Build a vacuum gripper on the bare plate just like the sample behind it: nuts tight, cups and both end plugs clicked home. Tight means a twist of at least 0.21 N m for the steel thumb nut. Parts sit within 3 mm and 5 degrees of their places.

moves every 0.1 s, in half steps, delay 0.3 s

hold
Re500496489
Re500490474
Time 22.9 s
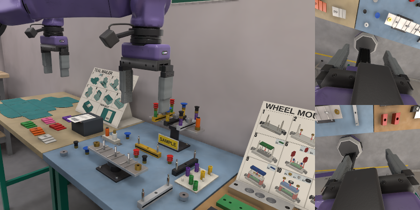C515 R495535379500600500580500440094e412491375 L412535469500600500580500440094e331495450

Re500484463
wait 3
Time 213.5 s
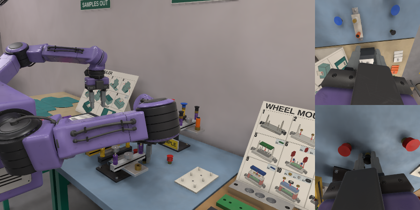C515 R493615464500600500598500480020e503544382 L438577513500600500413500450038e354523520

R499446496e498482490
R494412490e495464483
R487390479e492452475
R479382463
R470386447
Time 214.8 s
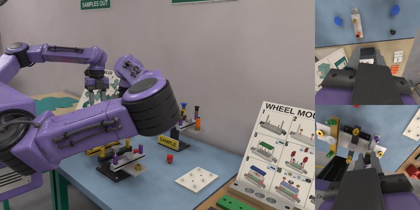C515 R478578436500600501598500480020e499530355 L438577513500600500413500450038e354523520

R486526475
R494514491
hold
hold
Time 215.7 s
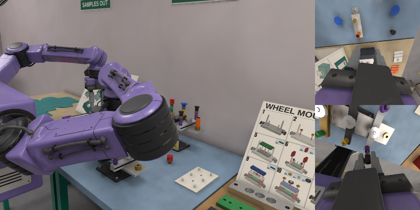C515 R472583425500600500598500480020e498534345 L438577513500600500413500450038e354523520

R500514500
R500514500
R500510500
hold
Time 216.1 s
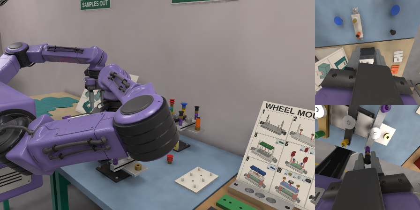C515 R471585425500600500598500480020e498535345 L438577513500600500413500450038e354523520

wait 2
R500502500
R500506500
R500514500
R500520500
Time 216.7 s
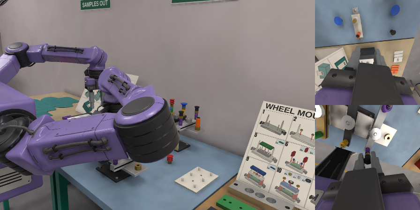C515 R471587425500600500598500480020e498535345 L438577513500600500413500450038e354523520

R500522500
R500518500
R499508498
R499496498e501504502
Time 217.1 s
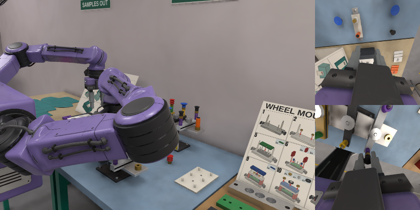C515 R471588425500600500598500480020e498535345 L437577513501600500413500450038e354523520

R499494498
hold
hold
hold
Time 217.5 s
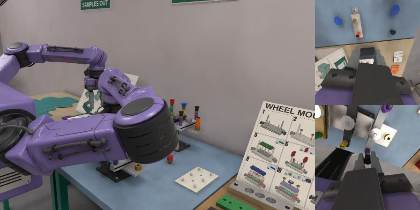C515 R472588425499600500598501480020e498536345 L438577513500600500413500450038e354524520

hold
R500494500499500498516
hold
hold
R499500498500500500500
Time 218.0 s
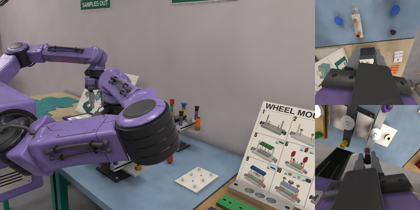C515 R472588425499600500598501480020e498536345 L438577513500600500413500450038e354523520

R500498500
R500482500
R501462508501500502500
R508448536
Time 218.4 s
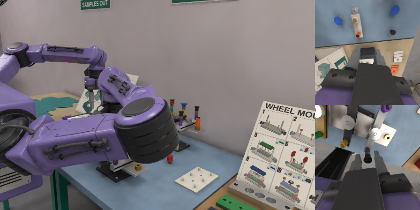C515 R471587425500600500598500480036e498536345 L438577513500600500413500450038e354523520

R517448569
R524466598e508460590
R529488611e509472602
R530510617e508486607
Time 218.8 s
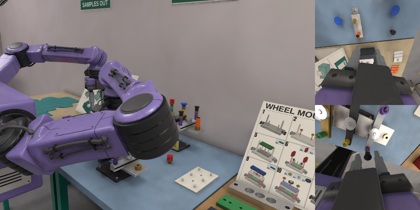C515 R472580428499600500598501480036e498530350 L437577513500600500413500450038e354523520

R531524615e504498608
R529540611e502510603
R528554607503500497500e500520597
R525568600e500532591
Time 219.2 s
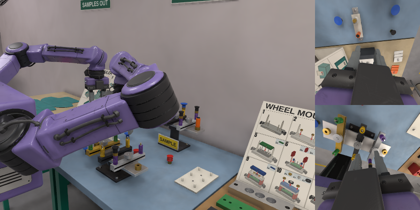C515 R477578448499600499598501480036e499526369 L438577513500600500413500450038e354523520

R522582588e500542582
R519592568e502550564
R516598550e502550549
R509586529e504544531
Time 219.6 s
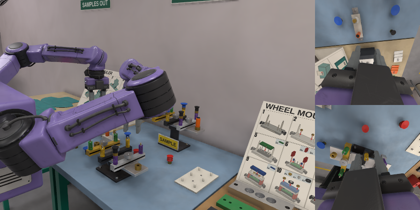C515 R482588467500600499598500480036e499531387 L438577513500600500413500450038e354523520

R505566513e505536517
R501538504e504520505
hold
R500504500
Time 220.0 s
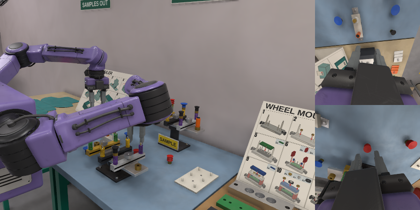C515 R484603475500600500598500480036e499539394 L438577513500600500413500450038e354523520

hold
hold
R499520498
R499536498
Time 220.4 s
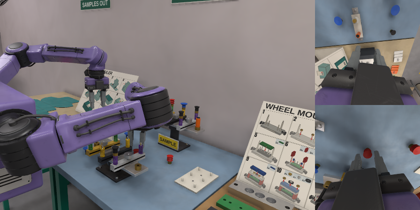C515 R484607476500600501598500480036e499540394 L438577513500600500413500450038e354523520

R499546498498500501500
R500538500
R500524500
hold
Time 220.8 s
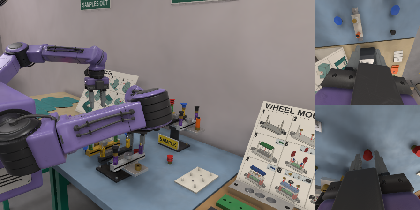C515 R484612476500600500598500480036e500542394 L438577513500600500413500450038e354523520

hold
hold
hold
R500500500500500500464
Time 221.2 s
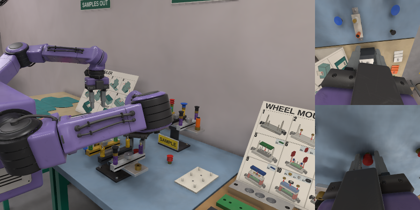C515 R484615476500600500598500480036e500543395 L438577513500600500413500450038e354523520

hold
hold
hold
R499486498
R497460499e500488494
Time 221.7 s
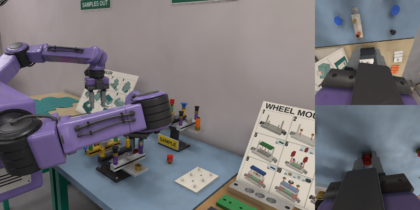C515 R484615476500600500598500480024e500543395 L438577513500600500413500450038e354523520

R494426496e497470488
R485398489e493454483
R470382480e490440476
R453382469
R435394457
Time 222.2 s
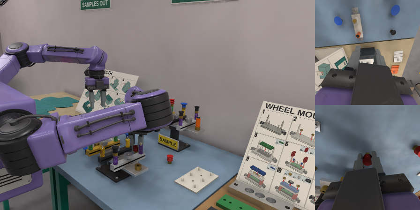C515 R484607475500600500598500480024e499538393 L438577513500600500413500450038e354523520

R420410446e485440463
R408430436e486450460
R398450429e487456462
R392474425e487464467
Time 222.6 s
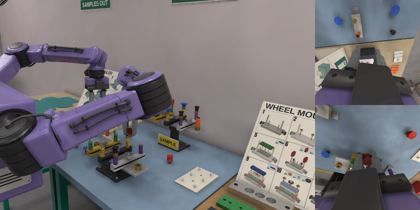C515 R475586469501600501598500480024e497527387 L438577513500600500413500450038e354523520

R392494425e488470475
R408516436499500503500e491482484
R435530455e498494494
R462532474e503504501
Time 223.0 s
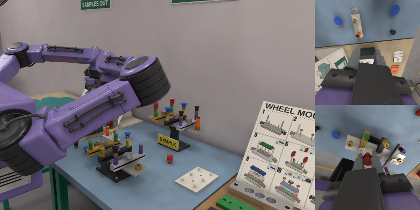C515 R457578457501600501598499480024e494520381 L438577513500600500413500450038e354524520

hold
hold
hold
hold
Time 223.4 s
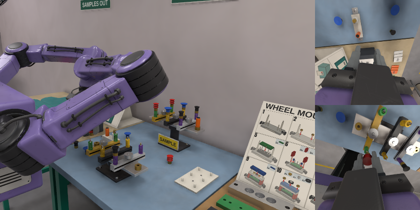C515 R446583449500600500598500480024e494519380 L437577513500600500413500450038e354523520

R500504500
R500508500
R500512500
R500512500
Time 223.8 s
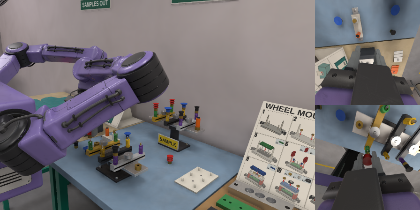C515 R446583449500600500598501480024e494519380 L437577513500600500413500450038e354523520

R500514500
R500514500
hold
hold
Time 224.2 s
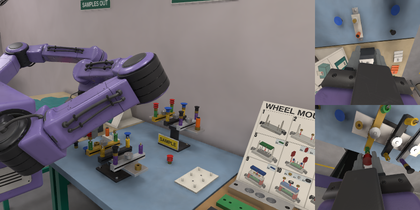C515 R446585449500600500598501480024e495520381 L438577513500600500413500450038e354523520

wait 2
R500504500
R500508500
R500514500
R499520498
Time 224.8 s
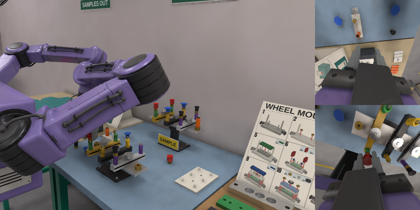C515 R446587449500600500598501480024e495521381 L438577513500600500413500450038e354523520

R499522498
R500518500
R500508500
R500498500e501502502
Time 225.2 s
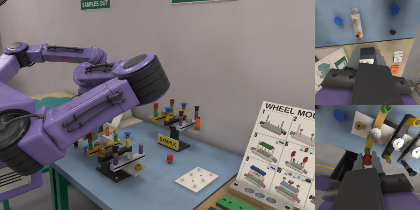C515 R446587449500600501598501480024e495521381 L437577513501600500413500450038e354523520

R499496498e500502500
R499494498e500502500
hold
hold
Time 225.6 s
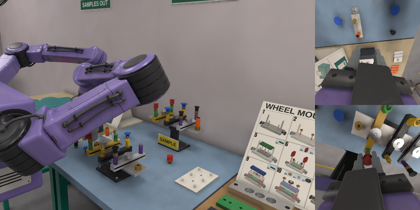C515 R446587449499600500598501480024e495521381 L438577513500600500413500450038e354524520

R500494500500500500512
hold
hold
R499500498
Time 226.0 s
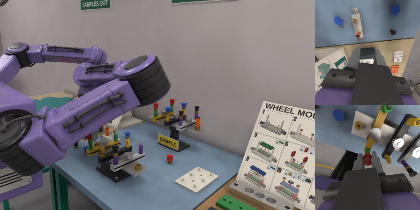C515 R446587449499600500598501480026e495521381 L438577513500600500413500450038e354524520

R500498500
R500482500 L500500500
R502458499
R512428502
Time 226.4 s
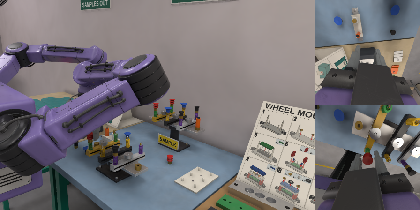C515 R446586449499600500598501480036e495521381 L438577513500600500413500450038e354524520

R531412507e488476477
R564428515e501494476
R594462520e512514480
R613498524e519530484
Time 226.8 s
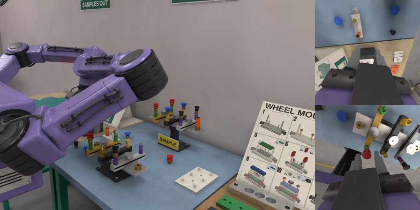C515 R448576449499600501598501479036e493517378 L437577513500600500413500450038e354523520

R618522526499500498500e523540488
R617538524e524544495
R614548526e524546501
R611554525e522546502
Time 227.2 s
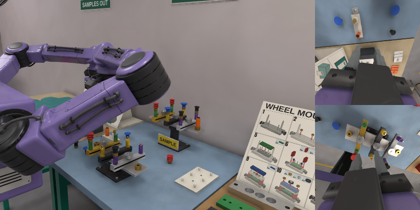C515 R466572454499600500598501480036e496521375 L438577513500600500413500450038e354524520

R609560525e520546507
R608564523e517544510
R606566522e516548513
R603570521
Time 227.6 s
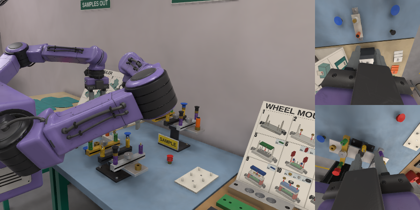C515 R486581458499600500598501480036e500529375 L438577513501600500413500450038e354523520

R601574522
R595576522
R585574520
R562566514e506540519
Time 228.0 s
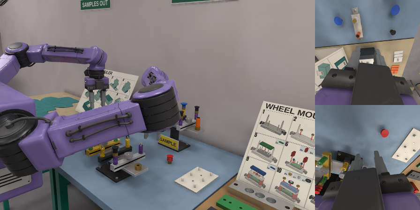C515 R504593462499600500598501480036e502537378 L438577513501600500413500450038e354524520

R540554508e505534513
R519534503
hold
hold
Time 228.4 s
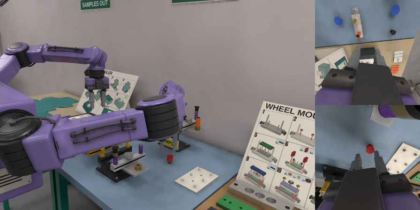C515 R517605465499600500598501480036e503544382 L438577513500600500413500450038e354523520

hold
R498520501
R498538501
R498546501
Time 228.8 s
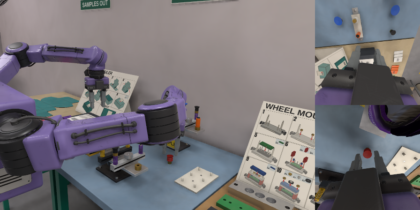C515 R518607465500600500598500480036e503545383 L437577513500600500413500450038e354523520

R498538501
R500524500
hold
R500502500
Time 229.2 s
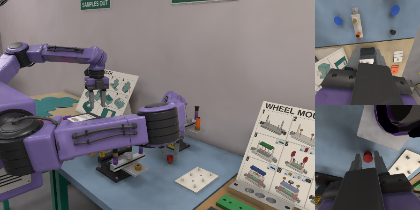C515 R517613466500600500598500480036e504547383 L438577513500600500413500450038e354523520

hold
hold
R500500500500500500464
hold
hold
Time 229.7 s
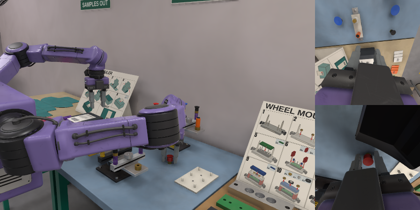C515 R517615465500600500598500480036e504548383 L438577513500600500413500450038e354523520

hold
R496488500
R486468501
R467446503e498478494
R439432505e496470495
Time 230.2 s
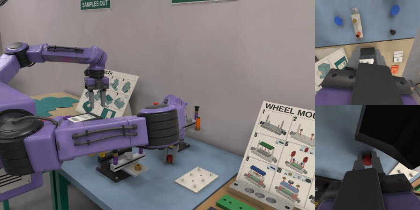C515 R517615465500600500598500480024e504548383 L438577513500600500413500450038e354523520

R416426506e493462494
R402426507e490454502
R393430508e486450508
R392432509e484454515
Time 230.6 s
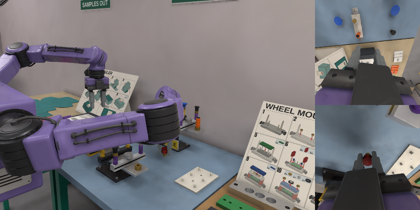C515 R508604466500600501598500480024e503543382 L438577513500600500413500450038e354523520

R389436508
R389438508
R389444508
R390450510500500500500e473456530
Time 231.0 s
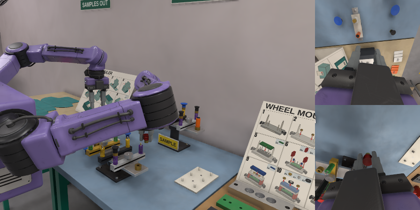C515 R489591467501600500598499480024e500534384 L438577513500600500413500450038e354523520

R402468509e477468529
R427490506e484484526
R458506502
R481508501
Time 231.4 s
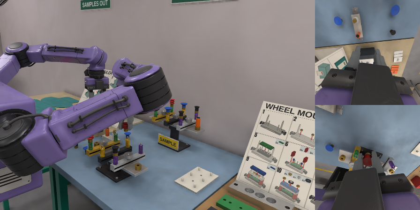C515 R470582469501600500598499480024e496526389 L437577513500600500413500450038e354523520

hold
hold
hold
R500502500
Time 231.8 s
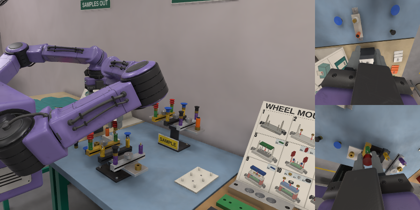C515 R464583469501600500598499480024e495525391 L438577513500600500413500450038e354523520

R502504499
R502508499
R502510499
R500514500
R500514500
